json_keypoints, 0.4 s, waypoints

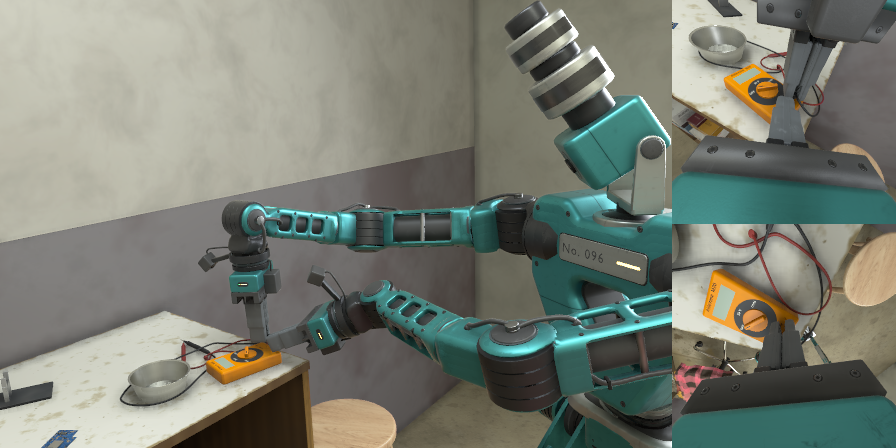R 523 -338 47, -3 2 -100, -52 -85 0, 6. L 502 -307 40, 72 -58 -38, -63 -78 0, 0. Camera 717 588 439, -35 -91 -21, -93 36 -6
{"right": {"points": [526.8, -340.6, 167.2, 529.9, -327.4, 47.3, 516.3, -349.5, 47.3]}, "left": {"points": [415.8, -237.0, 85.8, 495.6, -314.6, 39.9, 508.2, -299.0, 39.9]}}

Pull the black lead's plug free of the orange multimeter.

{"right": {"points": [528.2, -341.5, 168.4, 529.7, -330.8, 48.4, 519.2, -347.9, 48.5]}, "left": {"points": [417.5, -237.0, 78.3, 496.5, -313.6, 29.3, 509.3, -297.7, 29.3]}}
